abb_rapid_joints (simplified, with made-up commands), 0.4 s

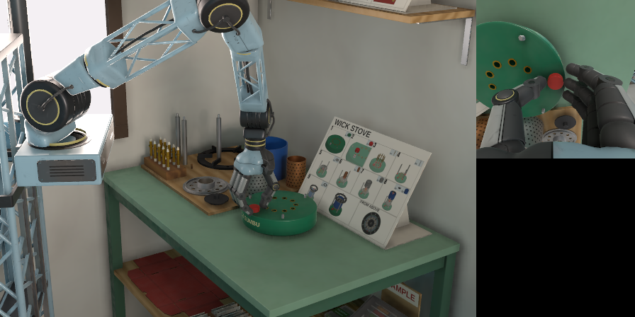R joints 20 55 45 120 -70 38 -122, 583 160 882, 0 0 -100, -95 -31 0, 32, tips 0 -30 176, 30 27 179, 0 26 178, -30 27 178. Torso joints 610. Base. Camera 386 -1726 1717, 7 94 -34, 100 -8 1
MoveAbsJ [19.8,54.7,45.1,120.2,-70.1,38.2,-122.2], v10, fine, tool0;
g_MoveTo 32.2;
Set_thumb [0.0,-29.6,175.7];
Set_index [30.3,27.4,178.5];
Set_middle [0.0,25.9,178.4];
Set_ring [-30.3,26.5,178.3];
Set_torso [609.7];
Set_base [0.0,0.0,0.0];

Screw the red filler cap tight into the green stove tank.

MoveAbsJ [18.4,53.8,43.1,120.3,-68.8,36.0,-108.9], v20, fine, tool0;
g_MoveTo 12.5;
Set_thumb [0.0,-14.8,171.2];
Set_index [30.3,18.4,175.9];
Set_middle [0.0,17.2,176.0];
Set_ring [-30.3,17.8,175.7];
